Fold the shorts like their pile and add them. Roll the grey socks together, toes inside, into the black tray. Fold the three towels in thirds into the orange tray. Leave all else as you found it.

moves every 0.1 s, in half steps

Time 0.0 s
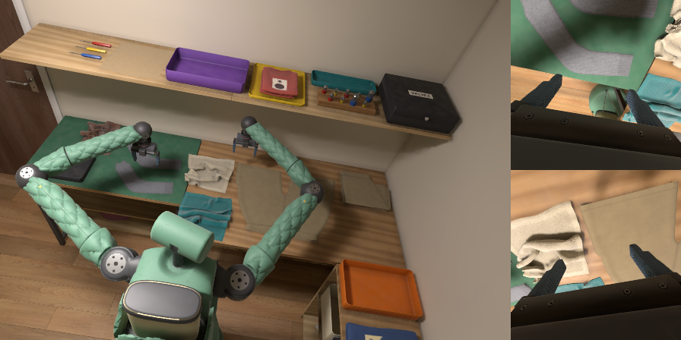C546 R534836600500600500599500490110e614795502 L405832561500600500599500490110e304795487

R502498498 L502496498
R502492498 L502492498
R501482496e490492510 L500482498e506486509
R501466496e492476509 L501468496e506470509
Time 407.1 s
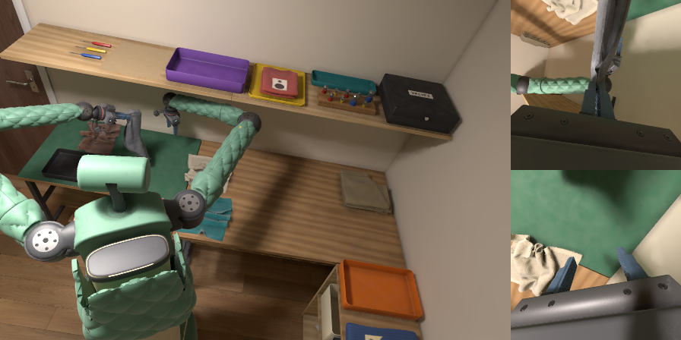C546 R426837633500600500441500581069e532755569 L382782589575544550444500583004e257726471

Re482486511 Le498504520
Re482490511 Le499508518
Re482494509 Le499510516
Re484496509 Le499512516
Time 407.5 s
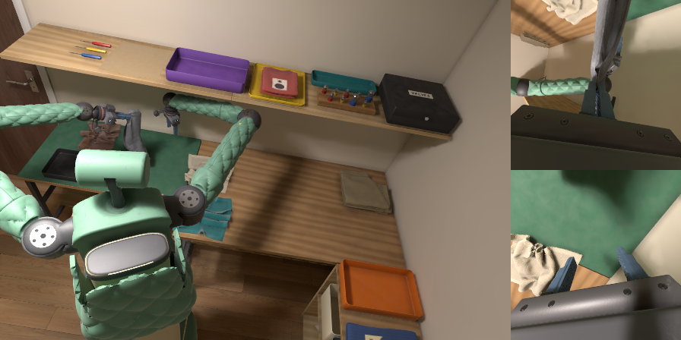C546 R426837633500600500441500581069e532751569 L382782589575544550444500583004e257722472

R499494496
R498492498e484500509 Le499514514
Re482498509
hold
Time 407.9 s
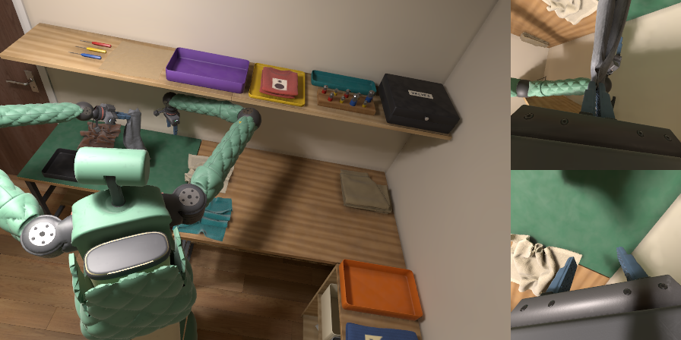C546 R426837633500600500441500581069e532750570 L382781589575544550444500583004e257721473

hold
hold
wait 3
L498494498
R498496502 L498494502 B498501500
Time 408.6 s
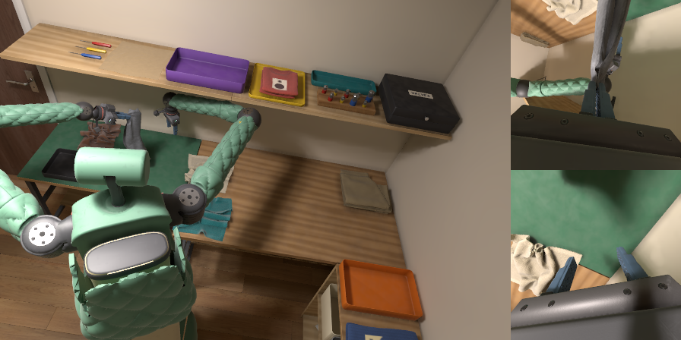C546 R426837633500600500441500581069e532749570 L382781589575544550444500583004e257721473

R497496506 L497496506 B496502499
R495494507 L497496506 B495502498
R494494511 L497494507500498500500 B493503498
R493496515 L495496513 B491504498
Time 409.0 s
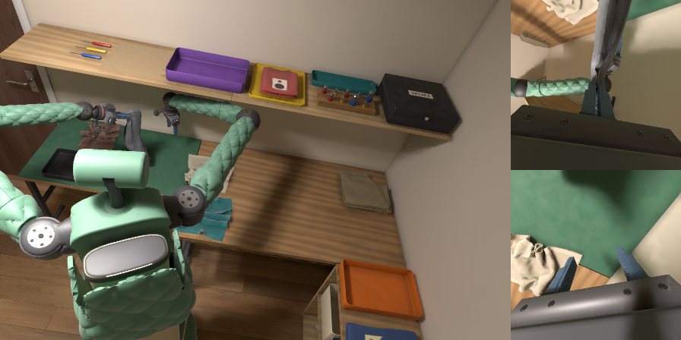C546 R426837633500600499441500581069e531750567 L382781589575544550444500583004e258722472

R492496519502498500500 L493496515 B490504498
R490494522 L492496519 B489505498
R489496524 L492496523500498500500 B488505497
R489496526 L491496525 B487506496
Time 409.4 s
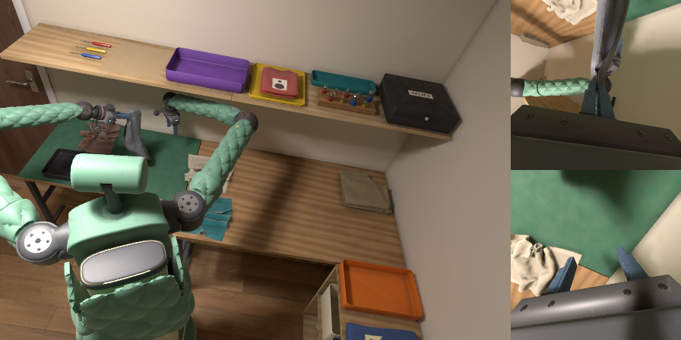C546 R426836634500600500441500581069e528750563 L382781589575544550444500583004e259724470

R489496526500498500500 L491496525 B486506497
R489498528e454508520 L491498525500498500500 B485506497
R489494528 L489494524 B485506497
R489494528 L491494525 B485507496
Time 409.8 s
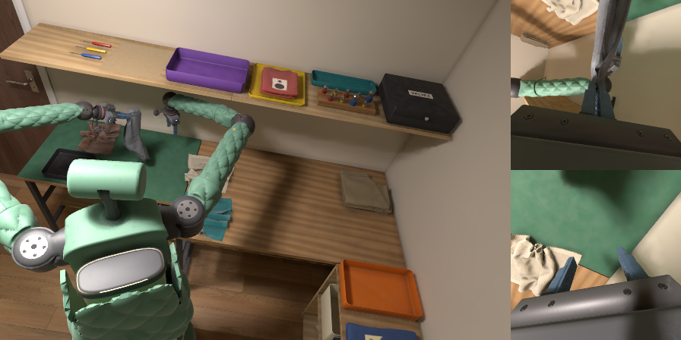C546 R425837634500600500441500581069e524751558 L382781589575544550444500583004e260726468

R489498528500498498500 L489498526500498498500 B485507496
R489496528 L491498525500496498500 B486506497
R487496526502498500500 L491496525 B487505497
R489496524 L494496523 B487505497
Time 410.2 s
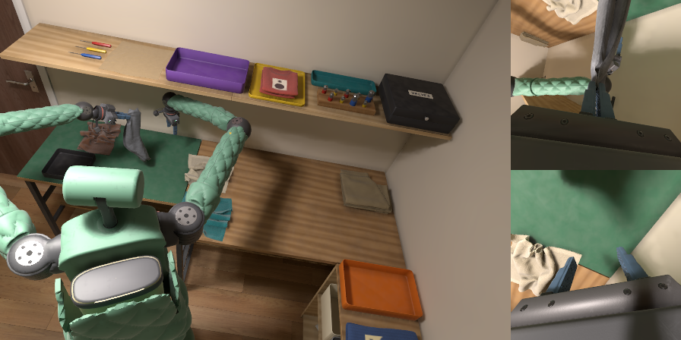C546 R426837634500600500441500581069e520752552 L382781589575544550444500583004e262729465

R492496521500498500500 L492496519 B488505497
R492496519e454510516 L493496515500498500500 B490505498
R491496515 L492496513 B491504498
R492494513 L492494513 B492503498
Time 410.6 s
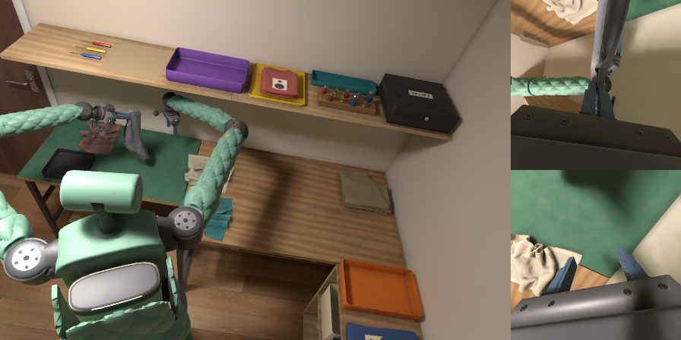C546 R425837633500600500441500581069e516752548 L382781589575544550444500583004e263731463

R496496509 L497496507 B494503499
R499494506 L499494504 B496502499
R498496502 L498496502
L500498500
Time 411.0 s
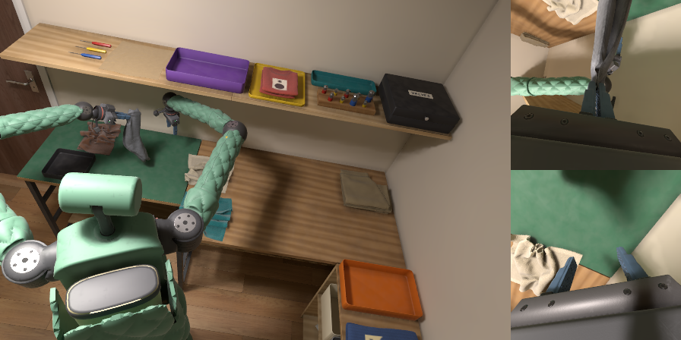C546 R425837633500600500441500581069e515753546 L382781588575544550444500583004e264732463

hold
hold
hold
hold
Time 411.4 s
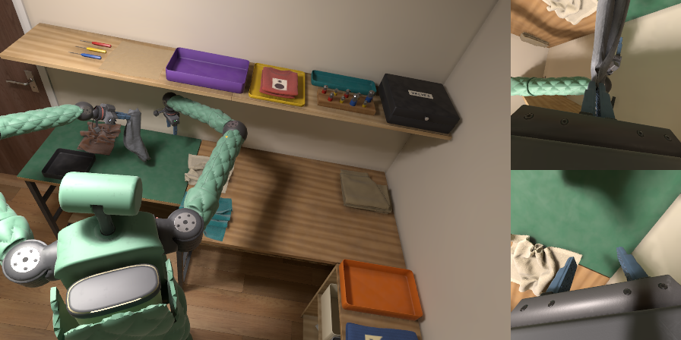C546 R425837633500600500441500581069e515753546 L382781589575544550444500583004e264732463

hold
hold
hold
hold
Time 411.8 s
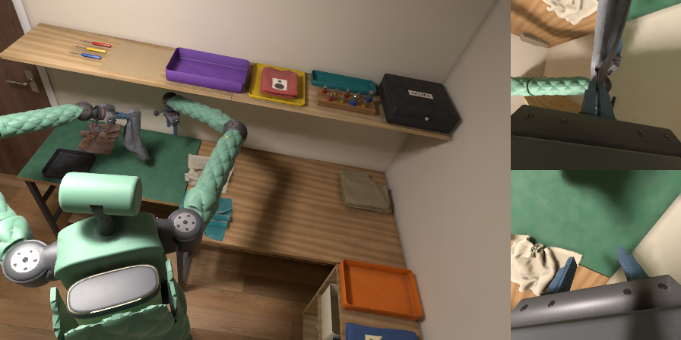C546 R425837633500600500441500581069e515753546 L382781589575544550444500583004e264732463

hold
R499496496
hold
hold
hold
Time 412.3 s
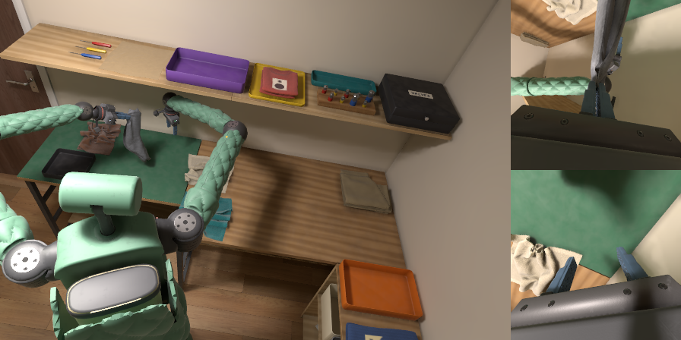C546 R425837633500600500441500581069e515753546 L382781589575544550444500583004e264732463

hold
R498492487504500501496 L499498496502502500500
R499486475507502503500 L497496493506502501500
R498474459513504507500 L498496489514504503500
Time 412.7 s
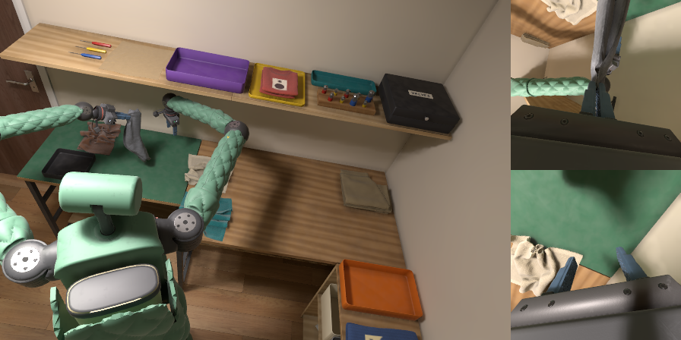C546 R425836631499600502441497581065e518752545 L382781589575543550445499584004e263733462

R497462440519504510496 L496494487519508506500
R493454428524504513500e560486475 L497494485523510506500
R490450421526506515496e560480471 L495492483528510505500
R488446421526506515500 L495494483528512505500
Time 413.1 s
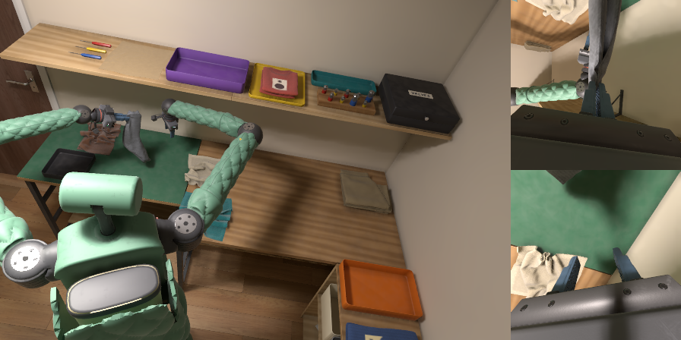C546 R424827617491598520446478581057e534747538 L381781586577538552451482585004e259740460

R486440422526506515500 L492496486527512507500
R484438424524504515500 L496496487527512507500
R481434425524504515500 L497496485529512507500
R479430427524504515500e524486482 L495496483529512507500
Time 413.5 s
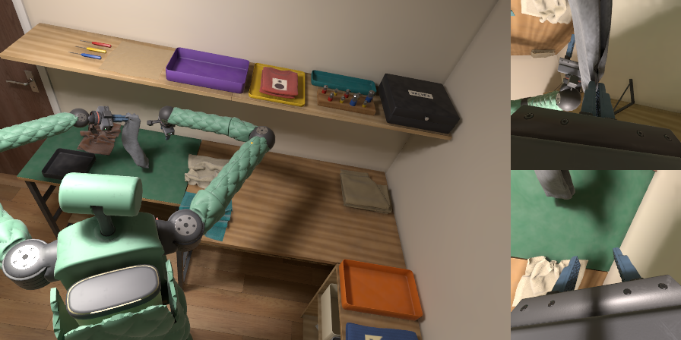C546 R422816602482591536451460577057e547744530 L380781584579533552459464584004e255753458

R475428428522504514500e519484485 L495494483528510505500
R471426429522504514500e508486491 L495494483528512505500
R470428433520504512500 L495494483529512507500
R469428437520504512500 L497496485529512507500
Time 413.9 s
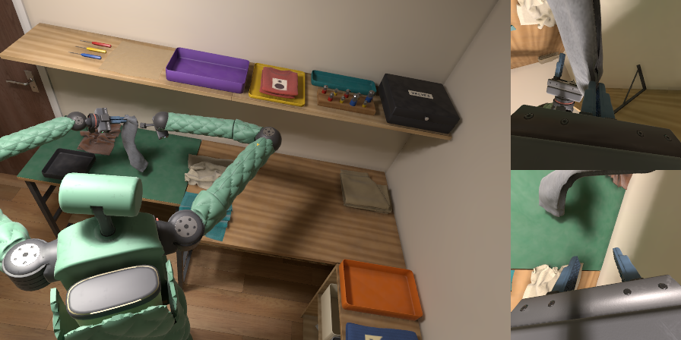C546 R416799586474580554460440569057e552740526 L379780580582525551470443576004e253766455

R467430437520502514500 L497496483527512507500
R461428436522502514500 L497496483528512505500
R457430437520502512500e473476513 L497494483528510505500
R449430437520502512500 L495496483529512507500
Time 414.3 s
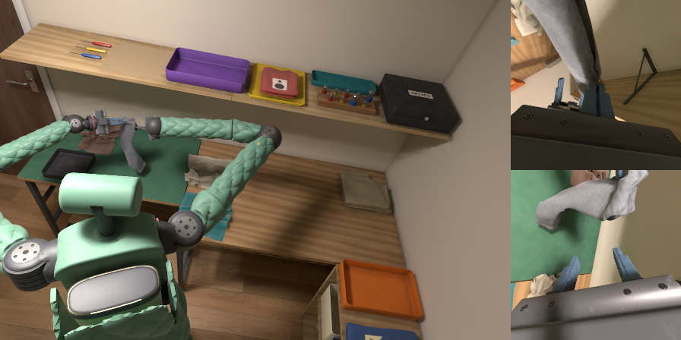C546 R408784572467568566468426560057e551736526 L379780577585519548480427565004e252780453

R448432443518502512500 L495494483529512507500e512566500
R447438447517502509500 L497496483526510505500
R455448457515500509500 L499494486522508504500
R467464467511500506500 L498496489515506505500
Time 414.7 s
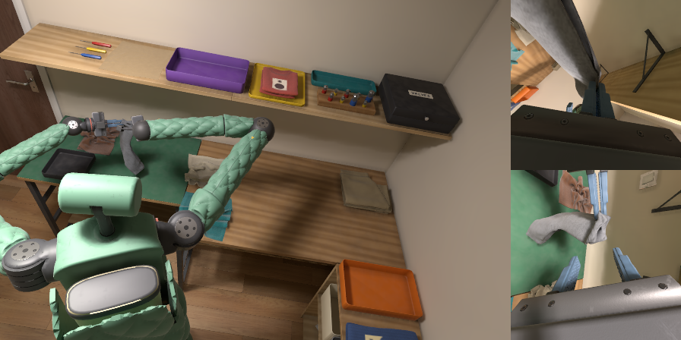C546 R398772562464557574474418551057e542730530 L378779575588515545487416552004e253790451

R481476480507500503500 L499496494510504502500
R490486490504500503500 L501494496504502501500
L503498496
hold
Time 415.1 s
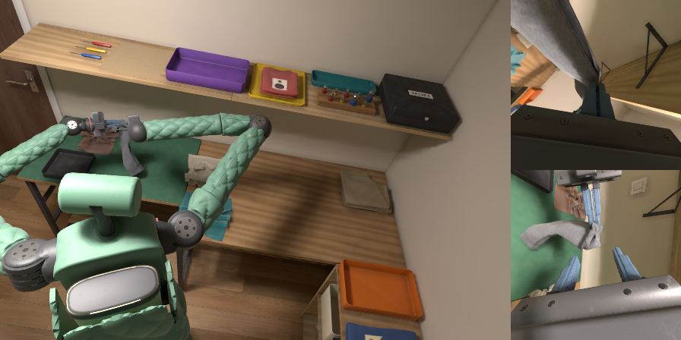C546 R394768559463553576477415547057e539729531 L378779574589514544490413548004e253792451

hold
hold
hold
L499496496502500500500
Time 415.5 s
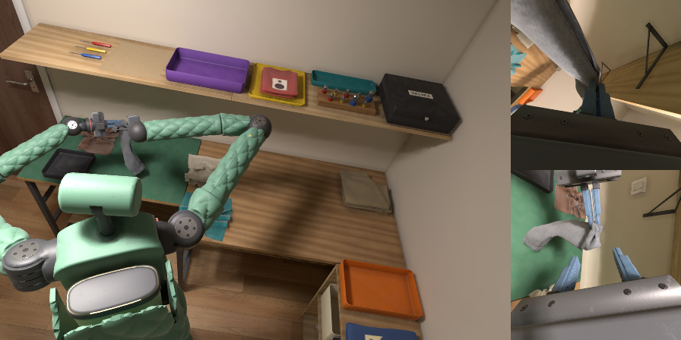C546 R394768559463553576477415547057e539729531 L378779574589514544490413548004e253792451

hold
hold
L500496498
hold
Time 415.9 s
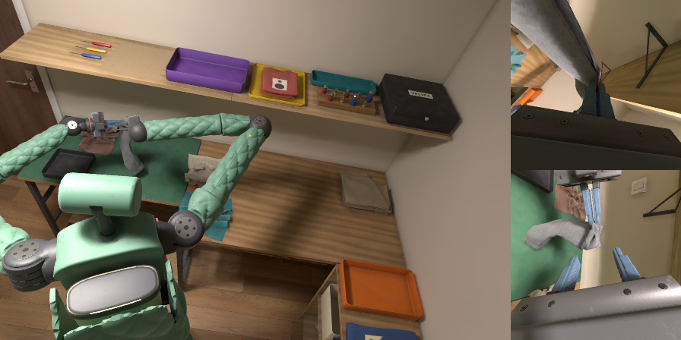C546 R394768559463553576477415547057e539729531 L378779574589514544490412547004e253792451

hold
hold
hold
hold
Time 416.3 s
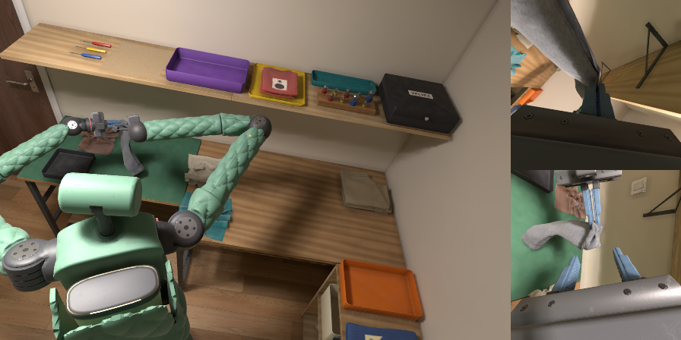C546 R394768559463553576477415547057e539729531 L378779574589514544490412547004e253792451

hold
hold
hold
hold
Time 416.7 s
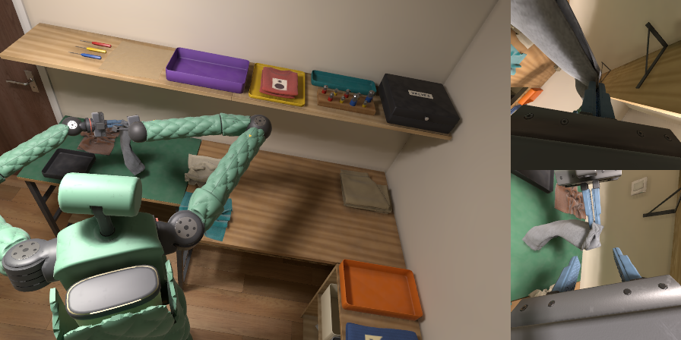C546 R394768559463553576477415547057e539729531 L378779574589514544490412547004e253792451

hold
hold
hold
hold
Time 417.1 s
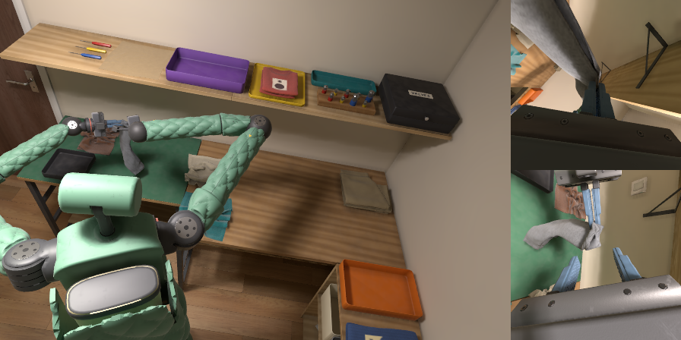C546 R394768559463553576477415547057e539729531 L378779574589514544490412547004e253792451

hold
hold
hold
hold
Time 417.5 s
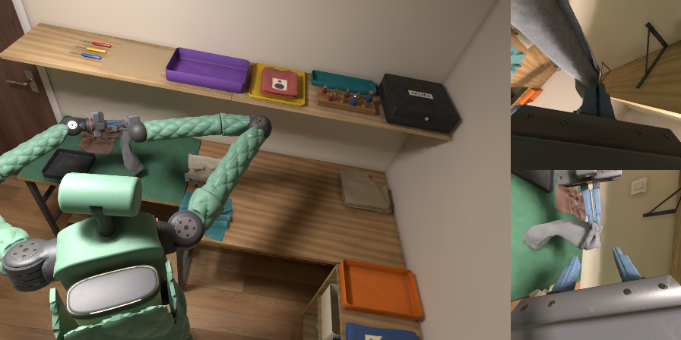C546 R394768559463553576477415547057e539729531 L378779574589514544490412547004e253792451

hold
hold
hold
hold
hold
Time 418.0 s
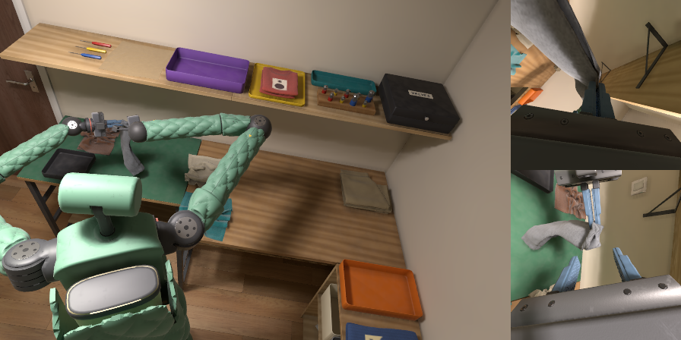C546 R394768559463553576477415547057e539729531 L378779574589514544490412547004e253792451

hold
R500498500498498500500
R500498502496496501500
R499498504494496501500e502502498
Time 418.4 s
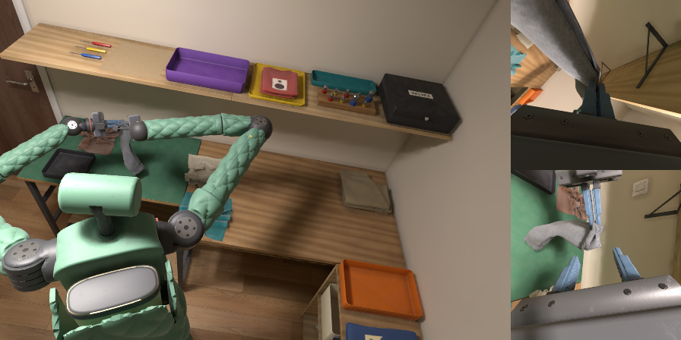C546 R394768560461554575476416548057e540729531 L378779574589514544490412547004e253792451

R497500504494496501500
R497500506492494500500
R495500507491492502500
R495502507491492502500
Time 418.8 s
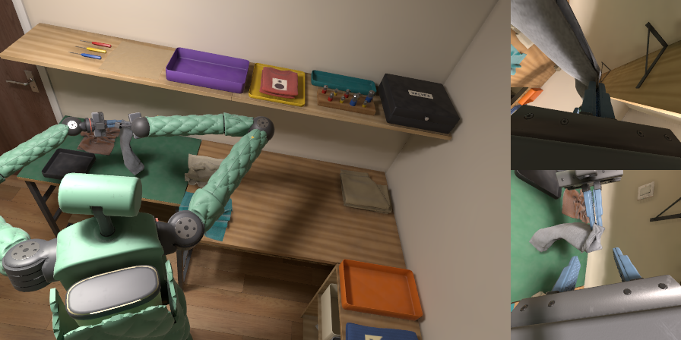C546 R393769562457558569474419553057e542730530 L378779574589514544490412547004e253793451

R495504507491494502500
R495504507492494500500
R495506507492492500500
R492506509491492502500
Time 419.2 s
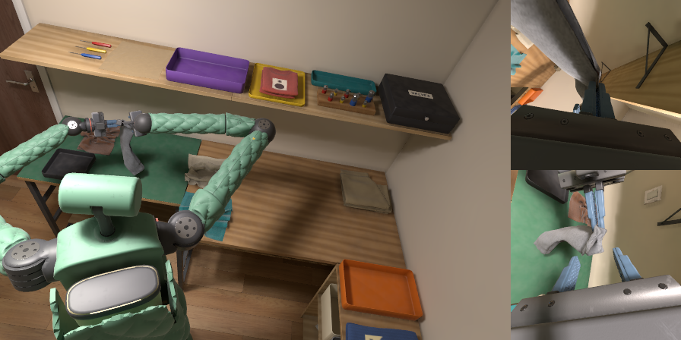C546 R392771564453562562472422557057e544731529 L378779574589514544490412547004e253793451

R492506509491494502500
R492506509494494501500
R492506509494494501500
R490508510
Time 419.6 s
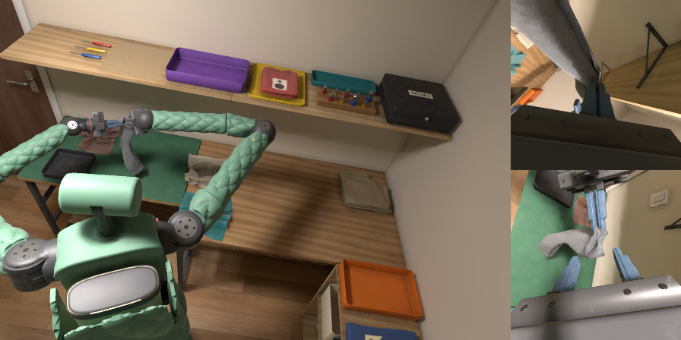C546 R391773567450565557471425560057e544733530 L378779574589514544490412547004e253793451

R490510512498498500500
R486514512
R483516513
R481520515e474508518
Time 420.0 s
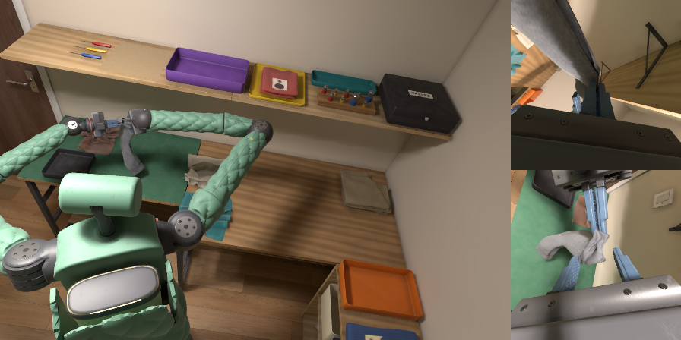C546 R388777571450566556470426560057e542735532 L378779574589514544490412547004e253793451

R483518513e477506516
R484516509
R489510506
R493504503
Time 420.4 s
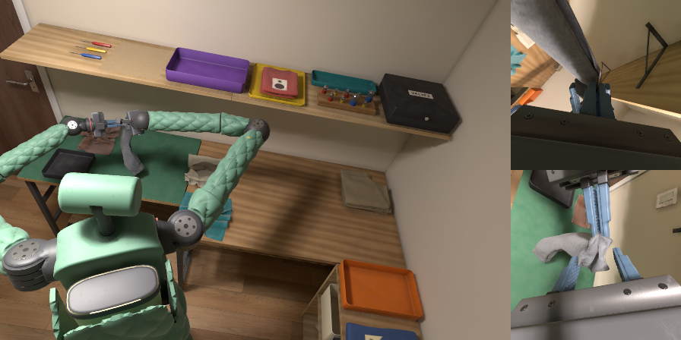C546 R385781573450566556470426560057e539736534 L378779574589514544490412547004e253792451

hold
R498498498
hold
R498496498
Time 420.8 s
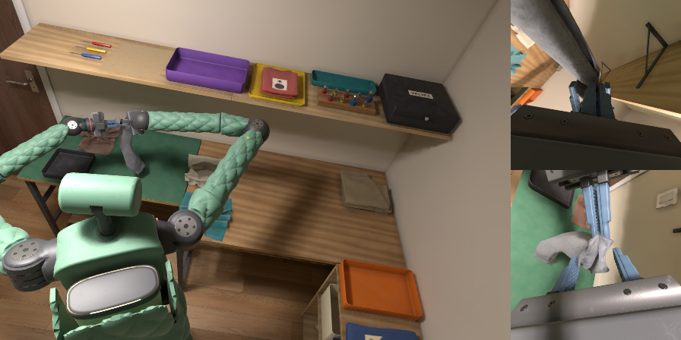C546 R385781574450566556470426560057e538736534 L378779574589514544490412547004e253792451

hold
hold
hold
hold
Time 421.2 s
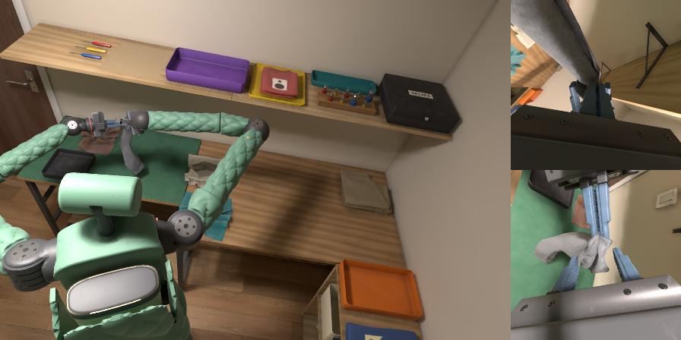C546 R385781574450566556470426560057e538736534 L378779574589514544490412547004e253792451

hold
hold
hold
hold
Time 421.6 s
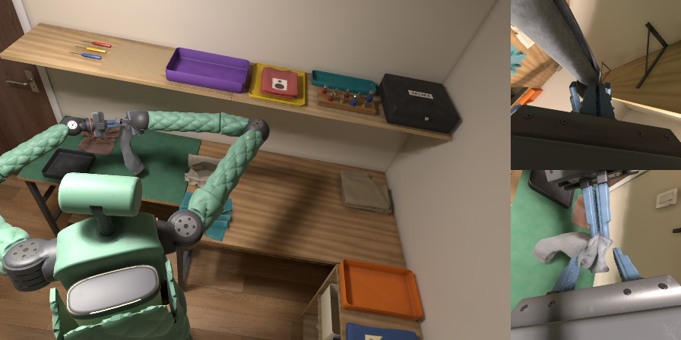C546 R385781574450566556470426560057e538736534 L378779574589514544490412547004e253792451

hold
hold
hold
hold
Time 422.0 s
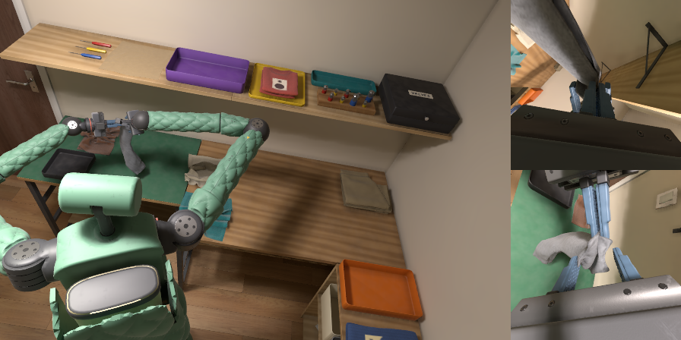C546 R385781574450566556470426560057e538736534 L378779574589514544490412547004e253792451

hold
hold
hold
hold
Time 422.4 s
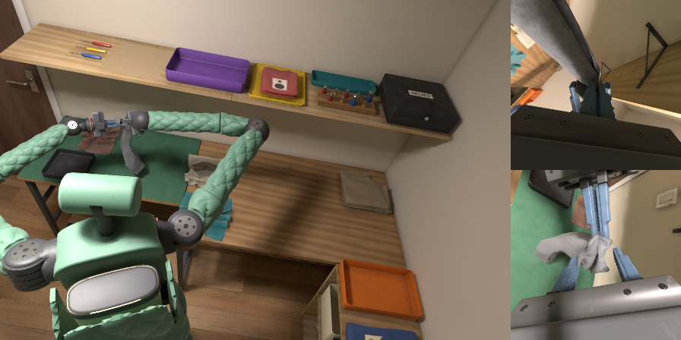C546 R385781574450566556470426560057e538736534 L378779574589514544490412547004e253792451

hold
hold
hold
hold
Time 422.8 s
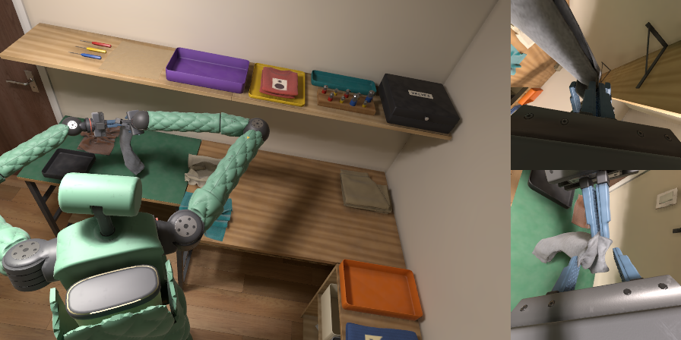C546 R385781574450566556470426560057e538736534 L378779574589514544490412547004e253792451

hold
hold
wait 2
R498498498500500500492
hold
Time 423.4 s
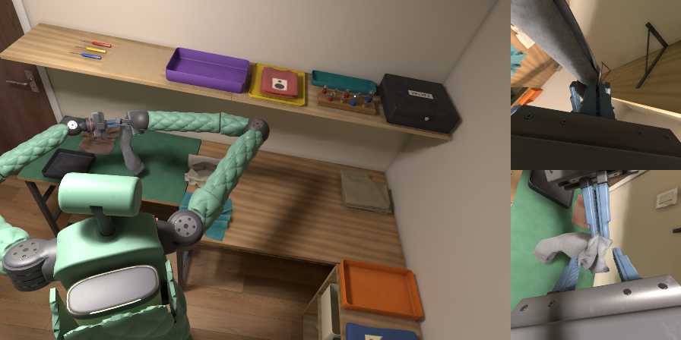C546 R385781574450566556470426560049e538736534 L378779574589514544490412547004e253792451

R498496498
R498496498500500500492
hold
R499496496500500500492
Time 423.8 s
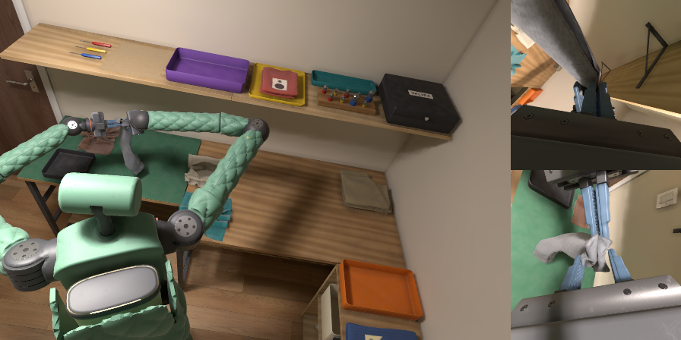C546 R385781574450566556470426560034e538736534 L378779574589514544490412547004e253792451

hold
R500496498500500500492
R500498498
R499498496500500500492
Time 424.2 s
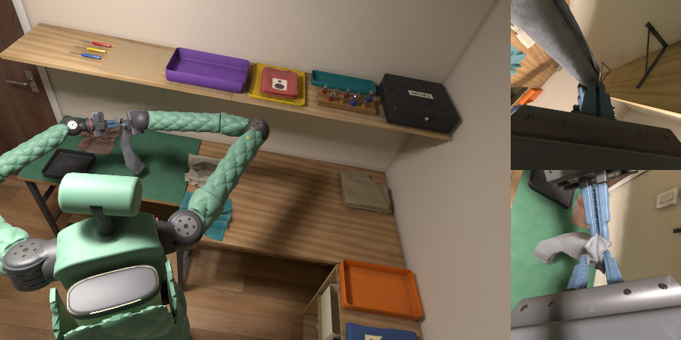C546 R385781574449566556470426560018e538736534 L378779574589514544490412547004e253792451

hold
R498496498500500500492
hold
R499496496502500500496
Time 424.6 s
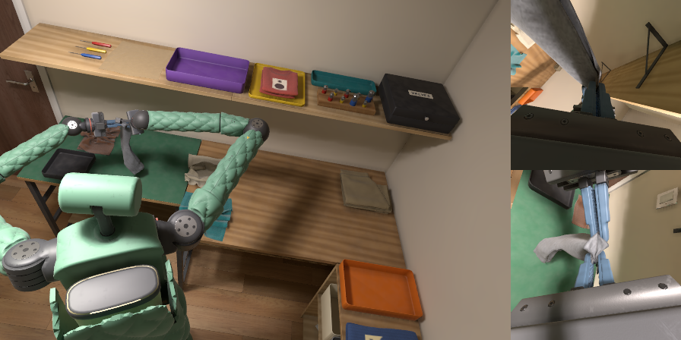C546 R385781574449566556470426560006e538736534 L378779574589514544490412547004e253792451

hold
R501498496500500500497
hold
hold
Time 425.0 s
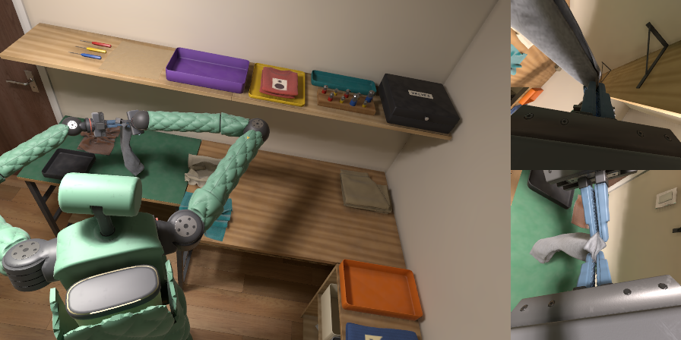C546 R385781574449565556471426560005e538736534 L378779574589514544490412547004e253792451

R498498498
R496498499
R496498499
R496496499
